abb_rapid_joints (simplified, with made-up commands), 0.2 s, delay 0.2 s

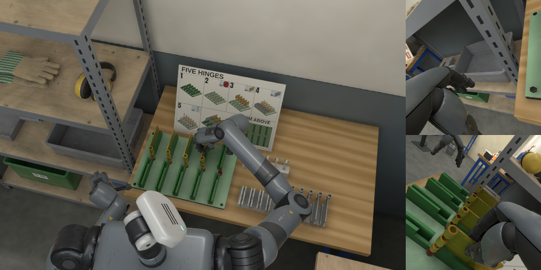R joints 41 40 -44 93 85 -64 -43, 571 -56 102, 0 8 -100, 11 99 8, 0, tips 17 40 123, 24 54 125, 6 53 125, -14 42 56. L joints -26 26 -20 132 -17 -79 60, 386 294 56, 0 0 -100, -82 -57 0, 96, tips 17 13 122, 29 -106 123, 6 -107 125, -18 -107 121. Torso joints 784. Base. Camera -193 -179 1537, 50 8 -86, 11 -99 -3
T_ROB_R: MoveAbsJ [41.5,40.3,-43.8,92.7,84.7,-63.9,-42.8], v10, fine, tool0;
T_ROB_R: g_MoveTo 0.0;
T_ROB_R: Set_thumb [16.6,40.4,122.9];
T_ROB_R: Set_index [24.1,54.1,124.7];
T_ROB_R: Set_middle [5.6,53.4,124.5];
T_ROB_R: Set_ring [-13.5,42.4,56.4];
T_ROB_L: MoveAbsJ [-26.3,25.5,-20.1,131.9,-17.5,-78.7,59.9], v10, fine, tool0;
T_ROB_L: g_MoveTo 96.0;
T_ROB_L: Set_thumb [16.9,12.7,122.0];
T_ROB_L: Set_index [29.1,-106.0,123.5];
T_ROB_L: Set_middle [5.6,-106.9,124.6];
T_ROB_L: Set_ring [-18.0,-107.0,121.0];
Set_torso [784.5];
Set_base [0.0,0.0,0.0];

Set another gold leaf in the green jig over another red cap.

T_ROB_R: MoveAbsJ [40.9,39.8,-44.2,91.9,84.3,-63.2,-43.7], v20, fine, tool0;
T_ROB_R: Set_thumb [18.6,53.9,117.9];
T_ROB_R: Set_index [23.6,46.0,121.7];
T_ROB_R: Set_middle [5.6,45.9,120.9];
T_ROB_R: Set_ring [-13.4,42.5,56.3];
T_ROB_L: MoveAbsJ [-26.3,25.5,-20.1,131.9,-17.4,-78.7,59.9], v10, fine, tool0;
Set_base [0.0,-0.1,0.0];
